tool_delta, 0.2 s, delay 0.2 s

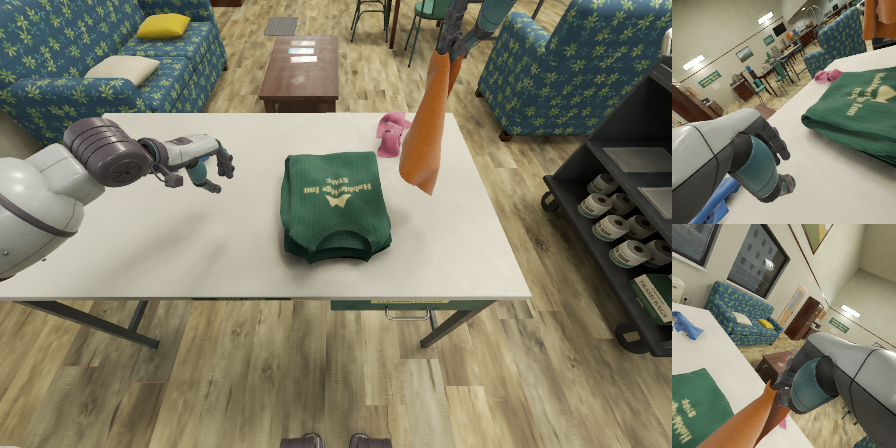R 206 204 527, -17 94 30, -48 -35 81, 0, tips 21 48 154, 31 64 155, 6 61 153. L -288 481 472, 7 98 17, -34 18 -93, 26, tips 21 -35 153, 30 -81 155, 6 -81 155. Base. Head 0 55. Camera 1421, 0 82 57, 100 0 0

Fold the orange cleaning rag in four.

R541549449486490523500t502519493i498486494m500497498 L500500500500500500501t500500500 B500500500 E500499
